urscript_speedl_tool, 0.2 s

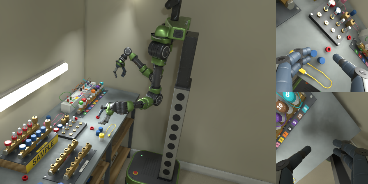R -80 896 2289, 0 100 0, 82 0 58, 50, tips 0 -34 146, 12 33 146, -12 33 147. L -167 975 1618, -56 82 14, -32 -37 87, 50, tips 0 34 146, 12 -33 147, -12 -33 146. Base. Camera 1119, 4 41 91, 99 -10 0

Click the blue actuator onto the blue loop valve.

speedl(in_tool([-0.002, -0.003, -0.001, 0.00, 0.00, 0.00]), a=5) # right
rq_move(154) # right
set_thumb([0.000, 0.000, 0.000]) # right
set_index([0.000, 0.000, 0.000]) # right
set_middle([0.000, 0.000, 0.000]) # right
speedl(in_tool([0.001, -0.003, 0.001, 0.00, 0.00, 0.00]), a=5) # left
rq_move(153) # left
set_thumb([0.000, 0.000, 0.000]) # left
set_index([0.000, 0.000, 0.000]) # left
set_middle([0.000, 0.000, 0.000]) # left
set_base([0.000, 0.182, 0.00])
